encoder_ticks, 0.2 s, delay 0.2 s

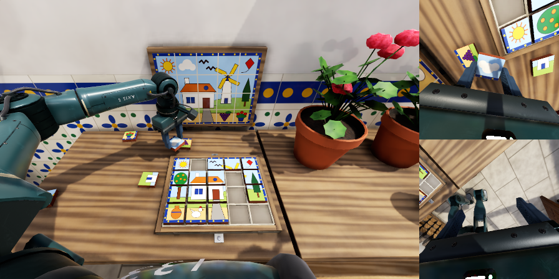R joints -9 118 33 128 -55 89 -132, 303 -286 1081, 0 0 -100, 0 -100 0, 110. L joints 78 55 -83 87 -98 87 -71, 506 329 867, 1 1 -100, -97 23 -1, 51. Torso joints 359. Base. Head 22 41. Camera 107 31 1295, 70 28 -66, 37 -93 0
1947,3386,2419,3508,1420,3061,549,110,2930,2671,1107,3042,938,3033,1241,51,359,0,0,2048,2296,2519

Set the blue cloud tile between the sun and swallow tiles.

1947,3386,2419,3508,1420,3061,549,110,2928,2620,1091,3139,923,3039,988,43,359,0,0,2048,2296,2519
